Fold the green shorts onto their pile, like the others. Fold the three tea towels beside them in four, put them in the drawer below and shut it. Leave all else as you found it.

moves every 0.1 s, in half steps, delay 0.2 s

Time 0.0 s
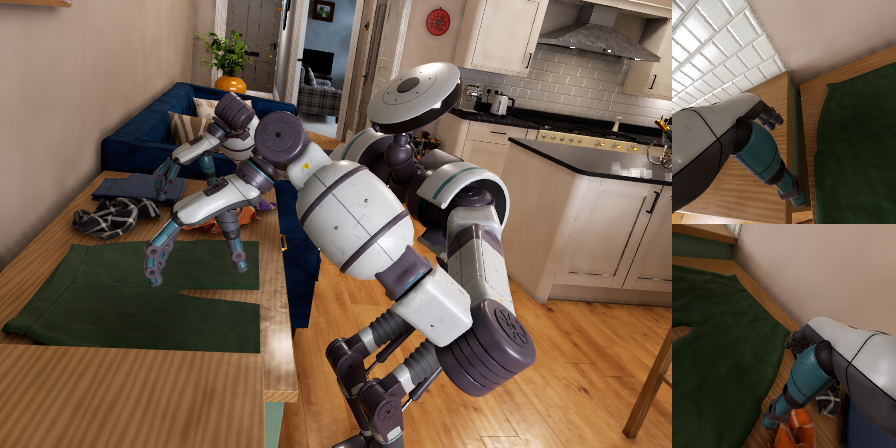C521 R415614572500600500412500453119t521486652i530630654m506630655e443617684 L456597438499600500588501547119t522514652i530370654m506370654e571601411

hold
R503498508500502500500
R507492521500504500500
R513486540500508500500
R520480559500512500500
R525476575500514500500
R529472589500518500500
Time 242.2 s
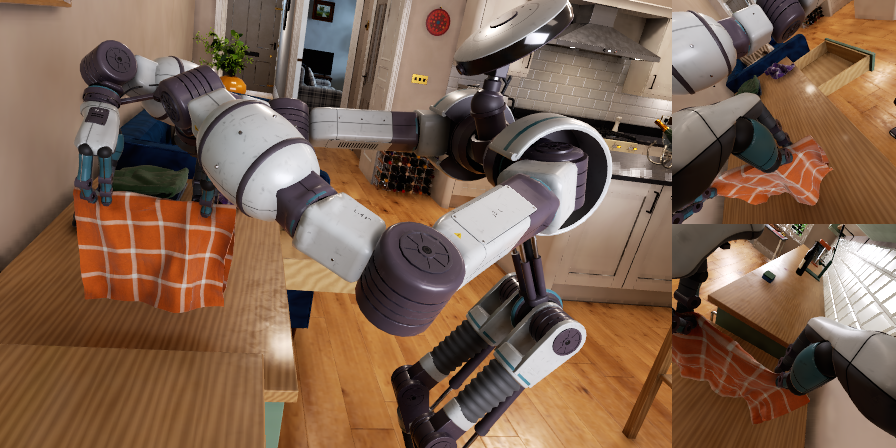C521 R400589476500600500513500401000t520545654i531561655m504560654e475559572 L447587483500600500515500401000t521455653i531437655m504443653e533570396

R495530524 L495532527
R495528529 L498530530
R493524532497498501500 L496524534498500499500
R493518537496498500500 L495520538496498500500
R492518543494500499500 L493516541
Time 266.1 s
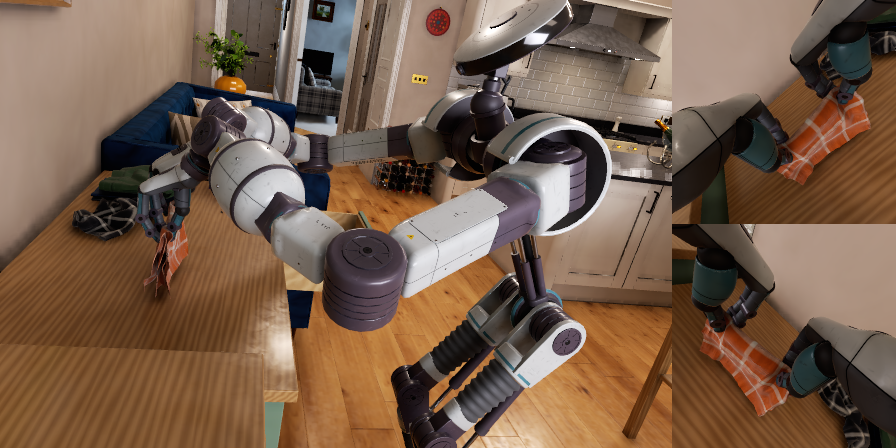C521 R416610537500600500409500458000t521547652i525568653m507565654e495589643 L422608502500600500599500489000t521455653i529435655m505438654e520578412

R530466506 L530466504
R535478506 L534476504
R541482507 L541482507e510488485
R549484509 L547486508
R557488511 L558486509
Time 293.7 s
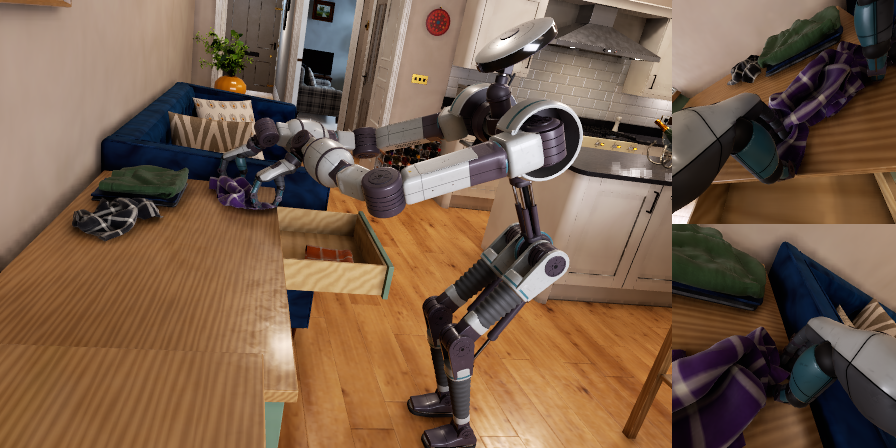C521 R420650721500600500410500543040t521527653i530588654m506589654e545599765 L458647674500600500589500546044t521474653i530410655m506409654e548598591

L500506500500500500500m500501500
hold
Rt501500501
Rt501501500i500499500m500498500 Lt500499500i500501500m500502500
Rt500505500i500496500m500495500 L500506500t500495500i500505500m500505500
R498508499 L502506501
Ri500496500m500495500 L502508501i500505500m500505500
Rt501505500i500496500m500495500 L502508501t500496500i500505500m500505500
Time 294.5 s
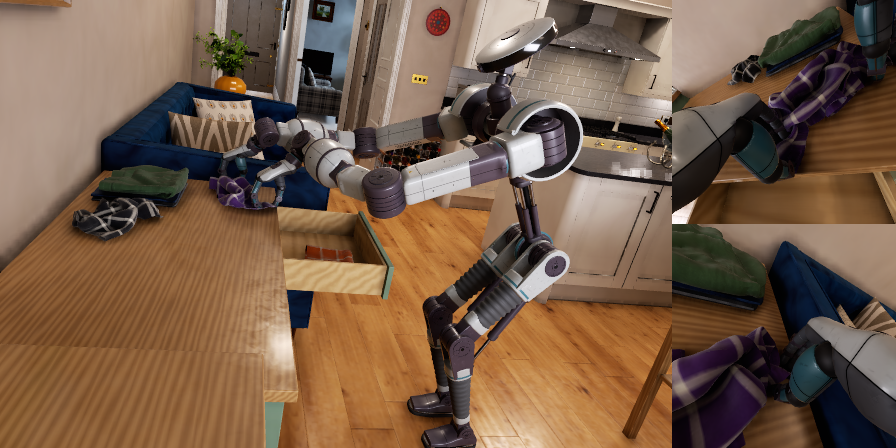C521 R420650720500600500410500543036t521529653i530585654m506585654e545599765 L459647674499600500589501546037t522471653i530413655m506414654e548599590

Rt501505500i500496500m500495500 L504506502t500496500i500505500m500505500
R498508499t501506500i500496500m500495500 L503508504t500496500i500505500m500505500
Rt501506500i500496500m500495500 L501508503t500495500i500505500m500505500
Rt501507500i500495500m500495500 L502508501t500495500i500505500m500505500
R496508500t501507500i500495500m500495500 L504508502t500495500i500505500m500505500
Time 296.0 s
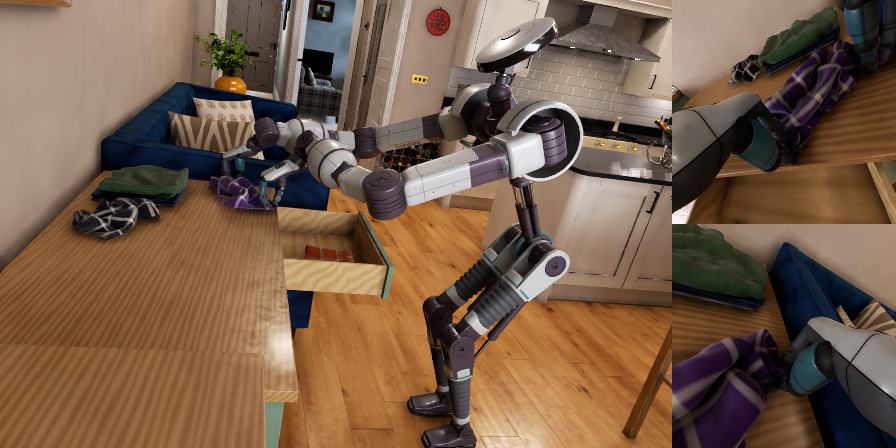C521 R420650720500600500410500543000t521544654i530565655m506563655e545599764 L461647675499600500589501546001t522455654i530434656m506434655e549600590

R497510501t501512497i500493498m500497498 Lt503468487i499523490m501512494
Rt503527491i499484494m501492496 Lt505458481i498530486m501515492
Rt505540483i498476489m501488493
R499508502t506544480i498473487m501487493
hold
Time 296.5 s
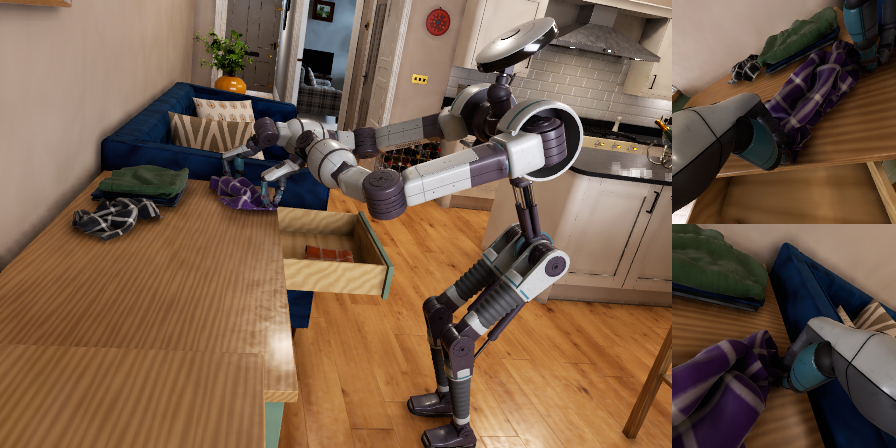C521 R420650719500600500410500543000t519547654i530562655m506559654e545599764 L462647675499600500589501546000t522454654i530435656m504440653e549600590

Rt508540481
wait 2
R499502502 L498504499
R499498502500496500500 L498498499500502500500
R499490502500494500500 L499490497500504500500
R501480503500492500500 L502482496500506500500
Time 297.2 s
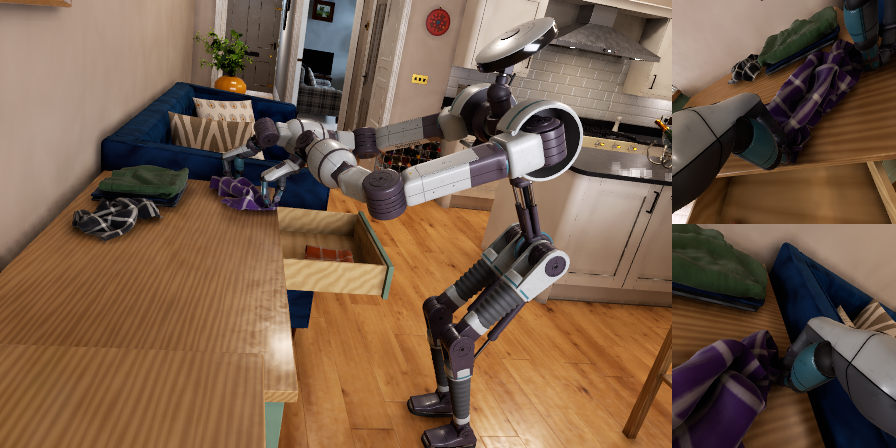C521 R420650720500600500410500543000t518549654i530561654m504559654e545599764 L462647675500600500589500545000t522454654i530435656m504441653e549600590

R503472504500490500500 L504474497500506500500
R504472504500488500500m503490494 L504472496500506500500
R503472504500488500500 L503472495500506500500
R501472503500488500500 L503472495500508500500
R501470503500488500500 L501472494501508498500
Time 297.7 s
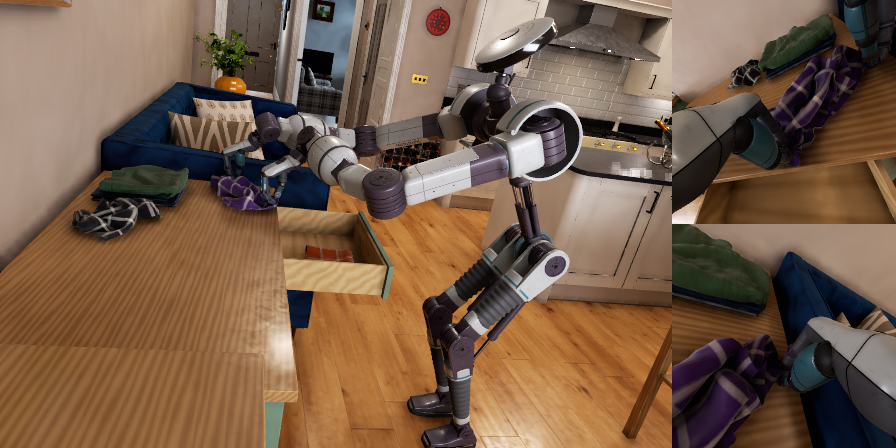C521 R420643721500600500406500534000t519549654i530561654m510561655e546597768 L462641674499600500592501540000t522454654i530435656m504442652e548598587

R503472504500488500500 L501472494501506498500e494482486
R503474504500490500500 L502474496500506500500e495482488
R503478504500492500500 L501478498500506500500
R502484501498492499500 L501482498
R501490503 L502488496501504498500
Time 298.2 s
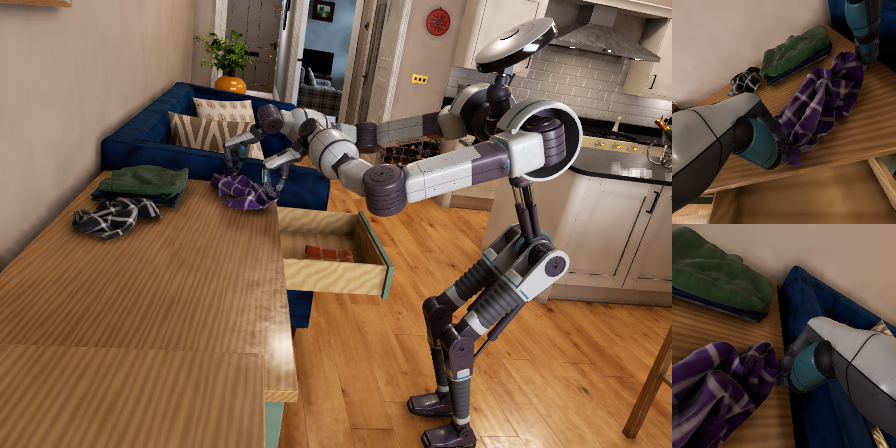C521 R420636721500600501403500525000t519549654i530560654m511561655e546594771 L463634673500600500594500534000t522454654i530435656m504442652e547594583

R499494502500498500500
hold
hold
hold
hold
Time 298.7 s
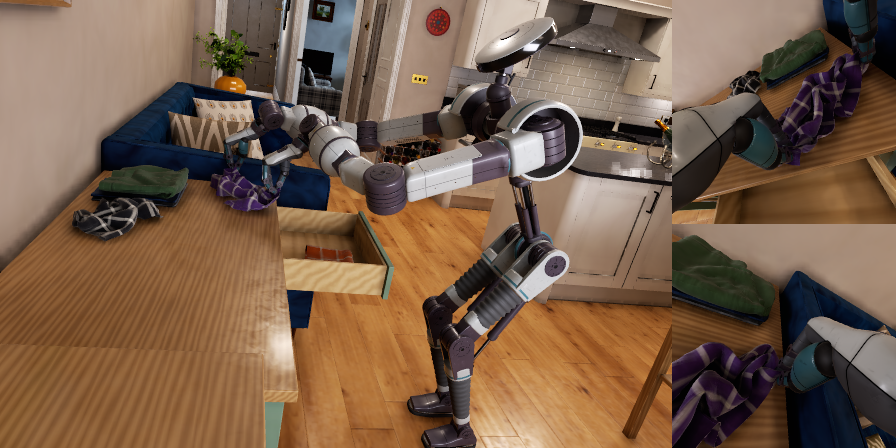C521 R421635721500600500403500522000t519549654i530560654m511562655e546593772 L463632673500600500594500533000t522454654i530435656m504442652e547593582

hold
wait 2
R505492498500498500500 L498492495499502502500
R509482496 L499482488499506502500
R514468494501496503500 L500468478499510502500
R520458488e506484519 L501458471499514502500
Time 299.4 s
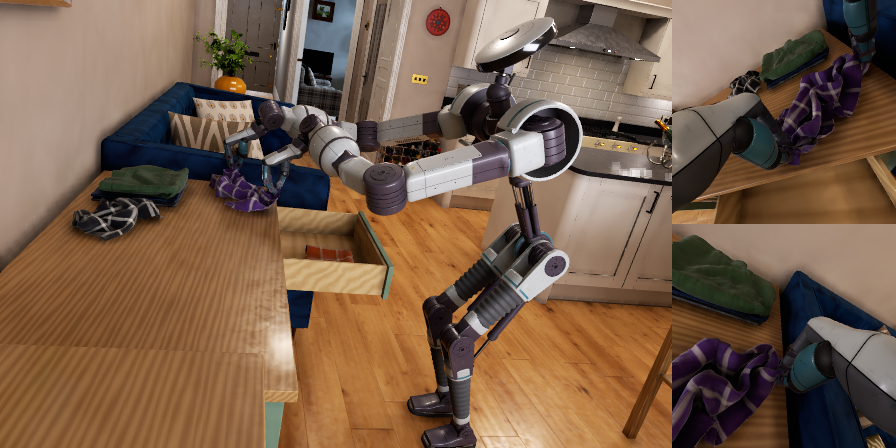C521 R421634721500600500402500522000t519549654i530560654m511561655e547593772 L463631672500600500595500532000t522454654i530435656m504442652e547593581

R525450486499494502500 L500448464501516503500
R528444485499494502500 L500444460501518503500e505470446
R528444485501494503500 L500442455499520502500e506468443
R527442482501492503500 L499442457499520502500e507468445
R526444484500492500500 L500444455501520503500
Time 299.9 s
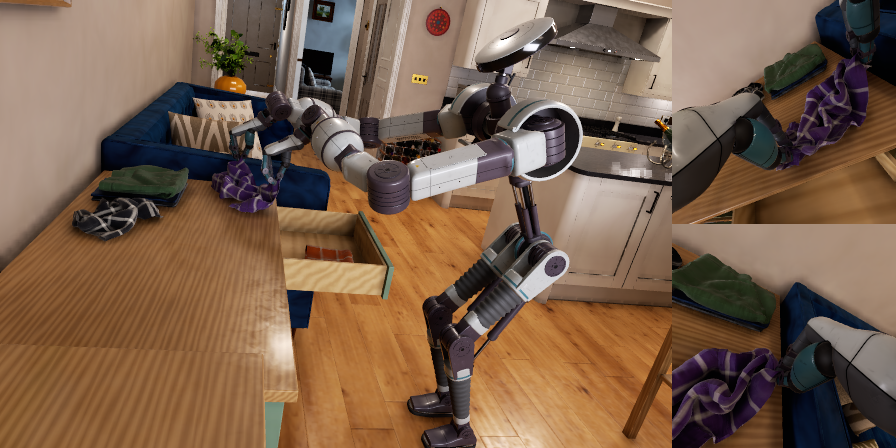C521 R427621718497600500402497518000t519549654i530560654m511561655e548589777 L463619663497600500598503518000t522454654i530435656m504442652e549586569

R526442484499494502500 L500442455501520503500
R525444481499494502500 L503444454499520502500
R525446481501494503500 L503444454499518502500
R525446481502494501500 L503446454502518501500
R525446481499494502500e496478507 L502448452502518501500e519472449
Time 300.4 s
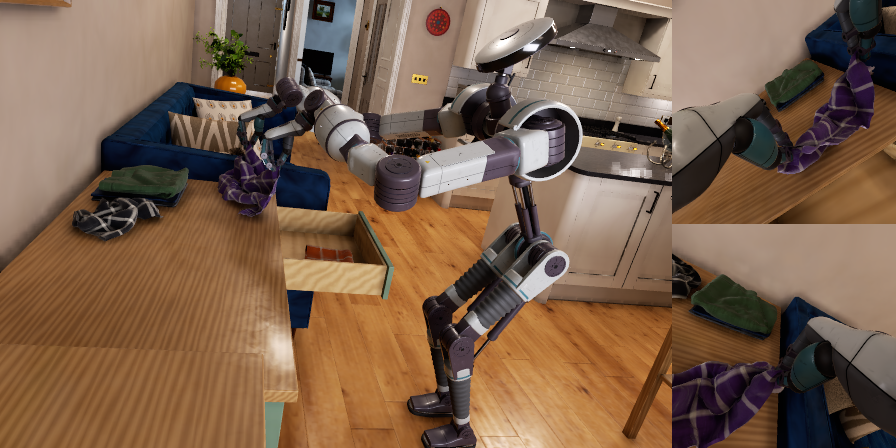C521 R433606713495600500401495511000t519548654i530560654m511561655e549585780 L463604652494600499600506500000t522454654i530435656m504442652e552580555

R523446480499494502500 L503446450501518503500e519468449
R524446479501492503500 L504446453501516503500
R524446479501492503500 L505448454502516501500
R524446479499494502500 L505448451502516501500
R522448478499494502500 L504448448501518503500
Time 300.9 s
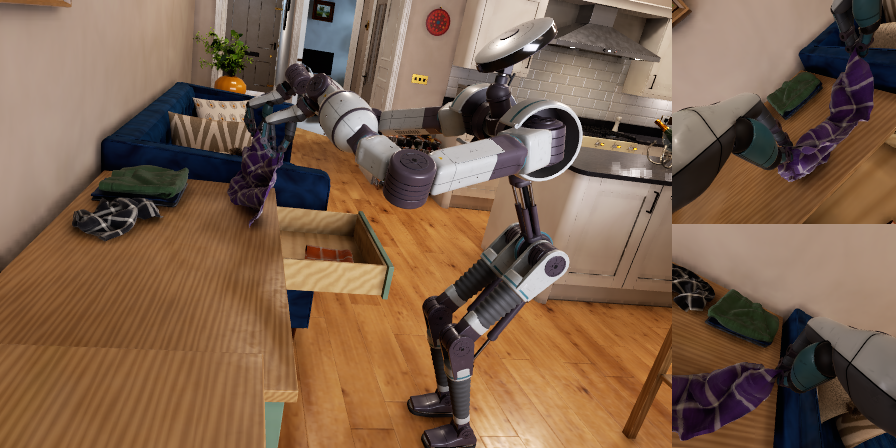C521 R440591708492600501400492505000t519548654i530560654m511562655e548580781 L464588638492600501598508483000t522454654i530435656m504442652e557573543

R523448476499494502500 L504448448503518504500
R523448476501494503500 L504448448503516504500
R523450476501494503500 L506450449501516503500
R523450476501494503500e491476496 L506450449501516503500e522474464
R522448478499494502500 L505452446502516501500m503507496
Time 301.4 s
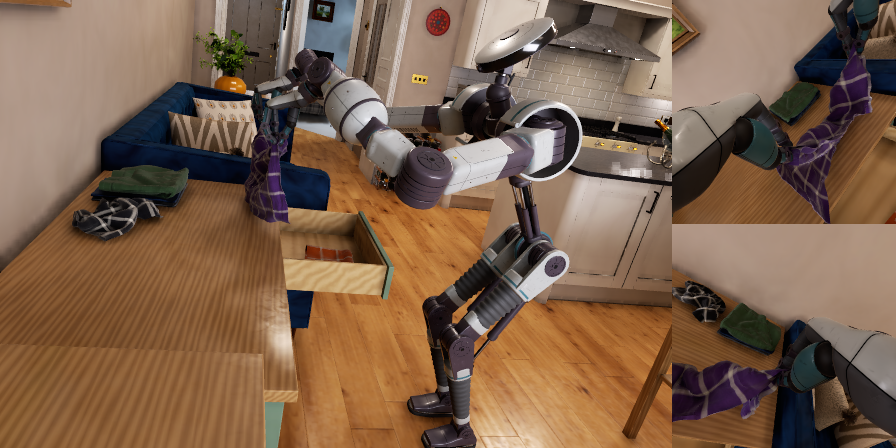C521 R446577702489599500401489500000t519549654i530560654m511562655e546577780 L465575625489599504594511468000t522454654i530435656m504442652e563569532

R522448475499494502500 L507450445502518501500
R521452472499494502500 L506452447501518503500m502508496
R519456476501494503500 L506456452501514503500m500509495
R517462479 L505464458502512501500
R513470484499496502500 L505474467500510500500
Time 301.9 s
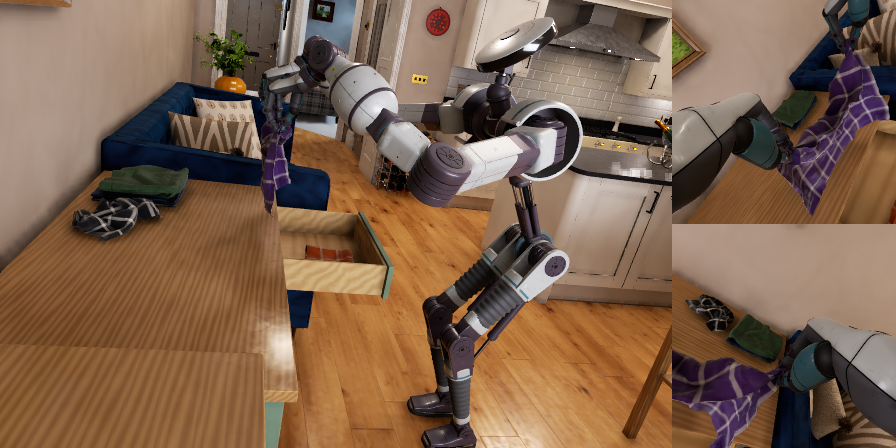C521 R451565696487599499401487495000t519548654i530560654m511562655e543572778 L467563612488599506589514456000t523454654i530435656m506441653e569563524

R508480488 L503480477500508500500
L501490489
hold
R499500502
hold
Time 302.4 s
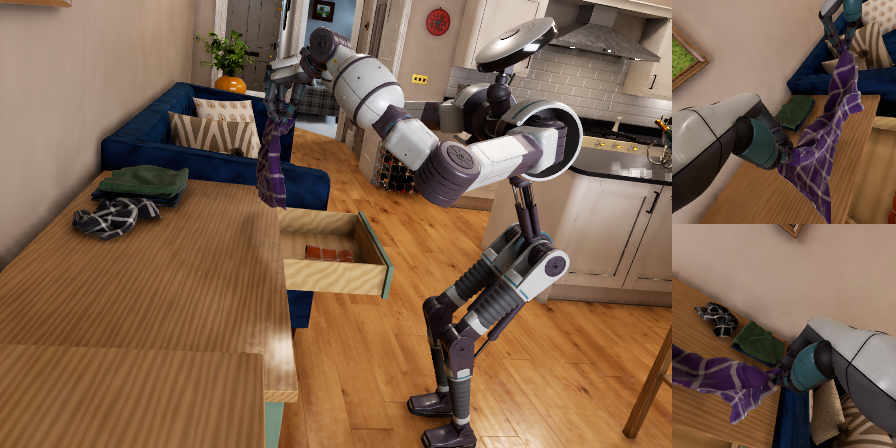C521 R454560693486599499401486493000t519548654i530560654m511562655e541570777 L468558606488599507585514450000t522454654i530435656m505442652e571562522

hold
hold
hold
hold
hold
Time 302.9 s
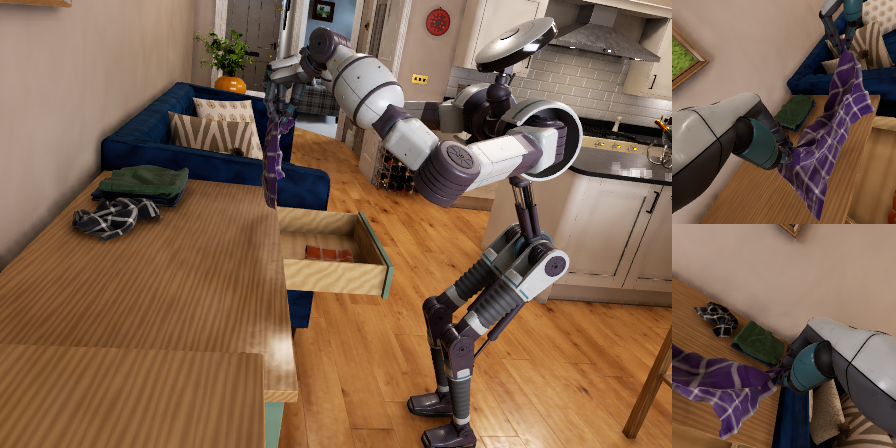C521 R454559693486599499401486493000t519548654i530560654m511562655e541570777 L468558606488599507585514450000t522454654i530435656m505442652e571562522

hold
hold
hold
hold
hold
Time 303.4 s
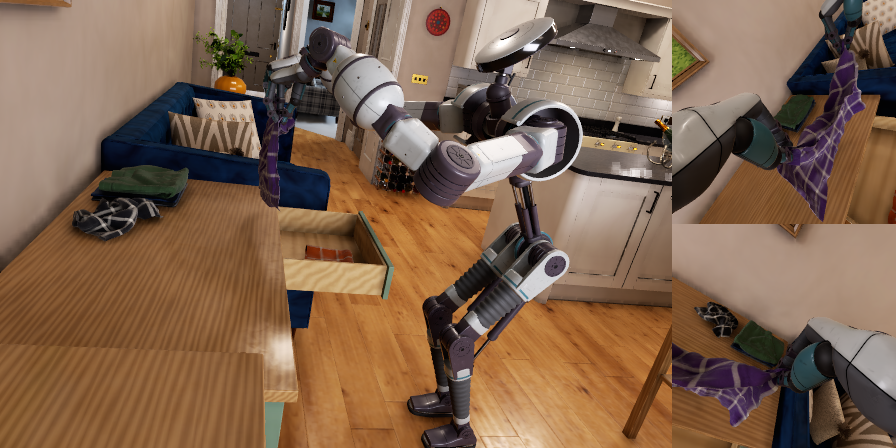C521 R454559693486599499401486493000t519549654i530560654m511562655e541570777 L468558606488599507585514450000t522454654i530435656m505442652e571562522

hold
hold
hold
hold
hold
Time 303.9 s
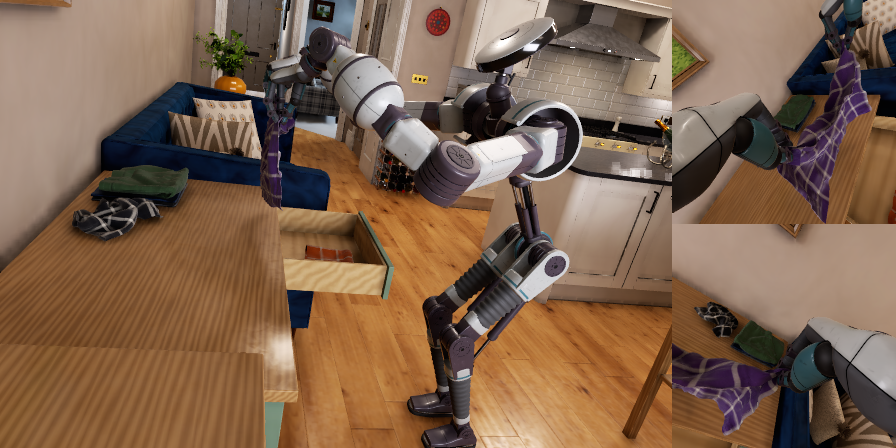C521 R454559693486599499401486493000t519549654i530560654m511562655e541570777 L468558606488599507585514450000t522454654i530435656m505442652e571562522

hold
hold
hold
hold
hold
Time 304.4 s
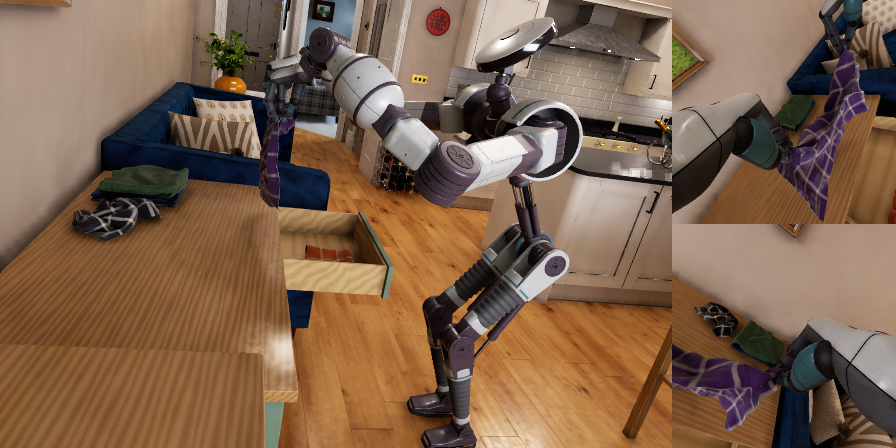C521 R454559693486599499401486493000t519549654i530560654m511562655e541570777 L468558606488599507585514450000t522454654i530435656m505442652e571562522

hold
hold
hold
hold
hold
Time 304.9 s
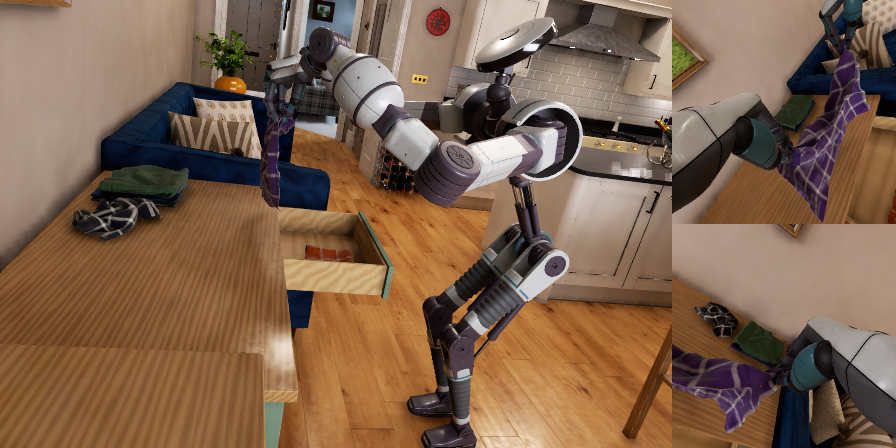C521 R454559693486599499401486493000t519549654i530560654m511562655e541570777 L468558606488599507585514450000t522454654i530435656m505442652e571562522

hold
hold
hold
hold
hold
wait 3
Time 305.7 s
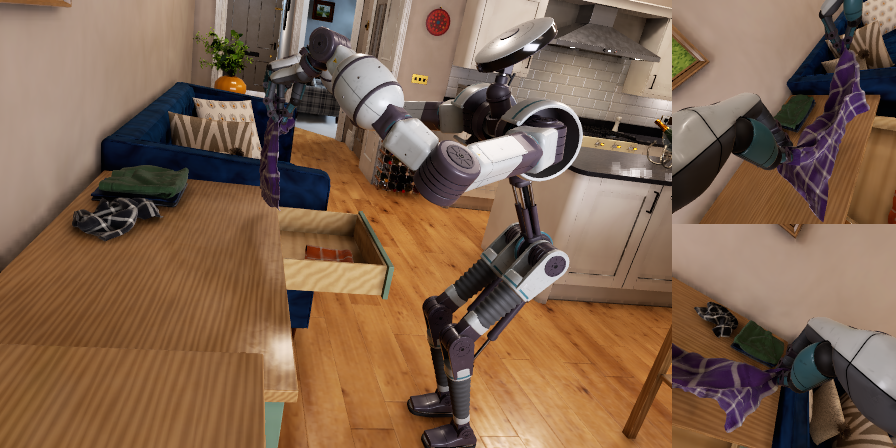C521 R454559693486599499401486493000t519549654i530560654m511562655e541570777 L468558606488599507585514450000t522454654i530435656m505442652e571562522

L501500498
L502500492
L502498487
R501498498 L502498487
L502498487
L501500489
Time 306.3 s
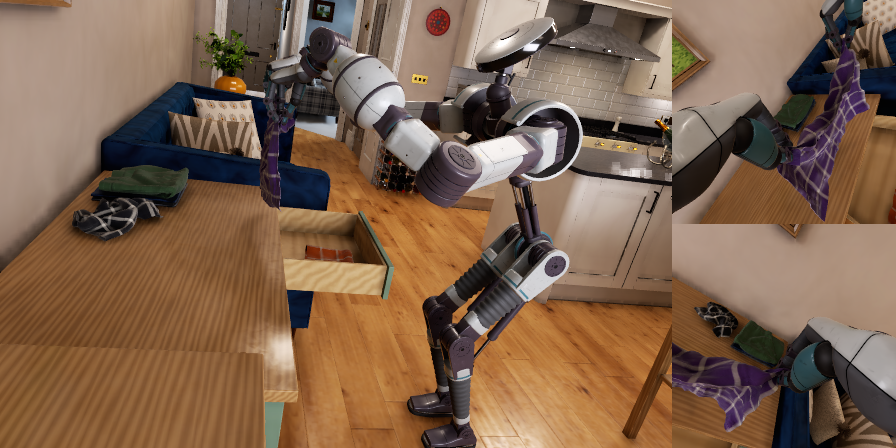C521 R454559693486599499401486493000t519549654i530560654m511562655e541570777 L468557604488599507585514450000t522454654i530435656m505442652e572562521

L501500489
L501500489
R500498500 L502498487
L502498487
R500498500 L504500488
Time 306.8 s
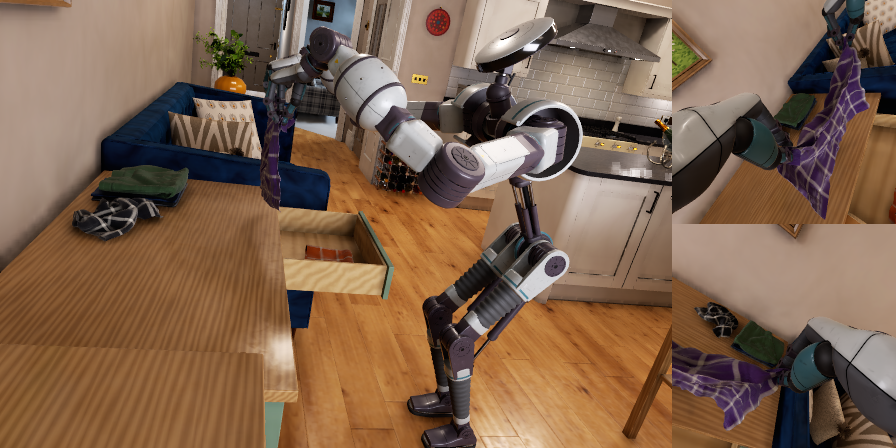C521 R454559693486599499401486493000t519549654i530560654m511562655e541570776 L468557601488599507585514450000t522454654i530435656m505442652e573562520

L504500488
L499500502
Rm496486492 L497500505
hold
hold
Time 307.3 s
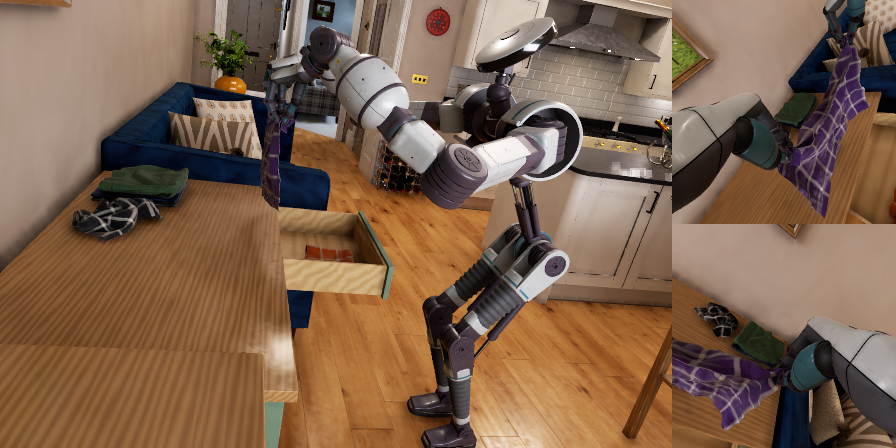C521 R454559692486599499401486493000t519549654i530560654m511562655e541570776 L469557600488599507585514450000t522454654i530435656m505442652e574562520

hold
hold
hold
hold
hold
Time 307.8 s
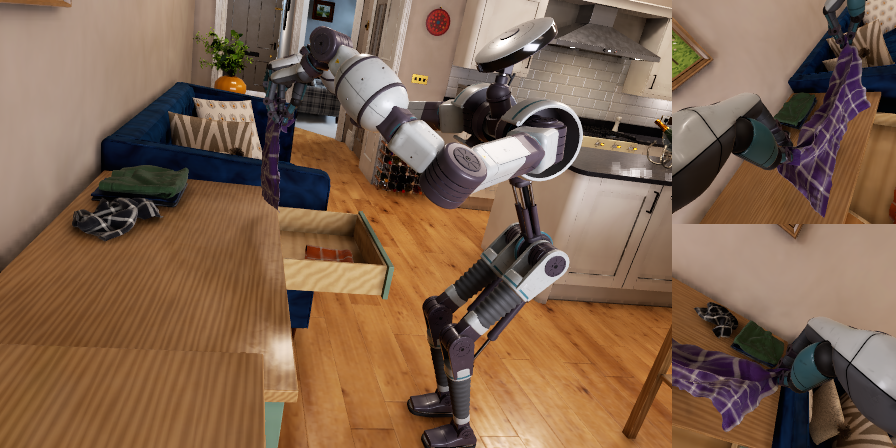C521 R454559692486599499401486493000t519549654i530560654m510562655e541570776 L469557600488599507585514450000t522454654i530435656m505442652e574562520

hold
hold
hold
hold
hold
